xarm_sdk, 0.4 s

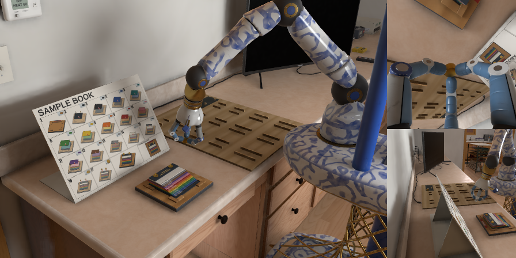R 469 335 851, 25 -5 -97, 97 2 25, 16, tips 0 -18 132, 13 7 133, -14 8 132. Base. Camera -313 1235 1492, 57 -69 -45, -77 -64 1
arm.set_servo_cartesian([469.0, 335.0, 850.6, 165.5, 3.2, 90.6])
arm.set_gripper_position(98)
arm.move_thumb(0.0, -17.8, 132.4)
arm.move_index(13.2, 7.4, 132.8)
arm.move_middle(-13.7, 7.6, 132.2)
base.move(0.0, 0.0, 0.0)

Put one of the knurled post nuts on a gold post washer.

arm.set_servo_cartesian([447.4, 422.3, 841.8, 165.2, 3.0, 90.6])
arm.set_gripper_position(11)
arm.move_thumb(0.0, -13.6, 129.6)
arm.move_index(9.5, 4.3, 130.4)
arm.move_middle(-10.5, 4.6, 130.0)
